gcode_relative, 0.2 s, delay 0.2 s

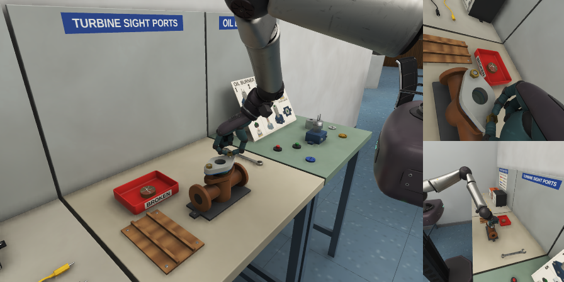R 542 -54 137, 0 0 -100, 78 62 0, 5, tips 20 32 107, 19 59 108, 7 45 63, -10 43 56, -22 41 51. Base. Camera 121 543 505, 58 -71 -40, -78 -63 -1

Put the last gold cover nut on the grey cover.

G91 G1 X-1.7 Y-0.2 Z-0.1 A0.1 B0.1 C-24.7 S0.0
